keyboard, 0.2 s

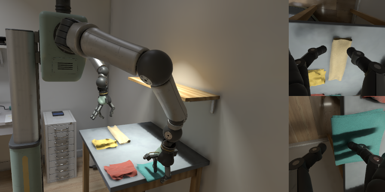R 103 540 818, -14 97 21, -46 -25 85, 42, tips 0 -31 145, 23 103 129, 0 29 146, -23 98 133. L -230 467 1363, 17 98 -1, 86 -15 48, 40, tips 0 30 145, 23 -100 132, 0 -28 147, -23 -100 131. Base. Camera 560, 2 22 98, 100 -7 0

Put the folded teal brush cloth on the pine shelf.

R> f2 i6 j3 x1 L> x1
